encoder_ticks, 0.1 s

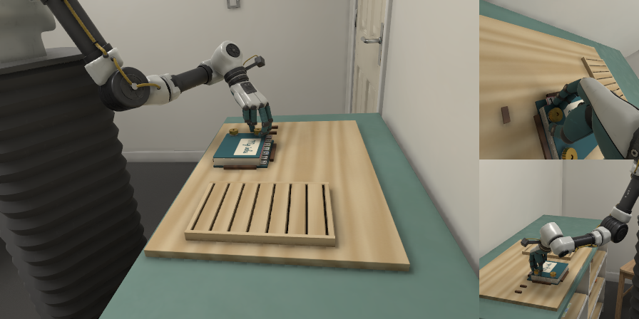R joints 10 15 83 -22 -101 99, 382 -443 62, 0 0 -100, -27 -96 0, 33, tips 13 23 124, 24 71 125, 6 70 126, -10 40 62, -21 40 55. Torso joints 449. Base. Camera -332 -1018 404, 66 61 -43, 64 -76 -9
2162,2220,2994,1798,901,3173,33,13,23,124,24,71,125,6,70,126,-10,40,62,-21,40,55,449,0,0,2048

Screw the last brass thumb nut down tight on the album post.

2163,2220,2992,1798,903,3173,31,14,24,124,24,70,125,6,71,125,-10,40,64,-21,39,59,449,0,0,2048
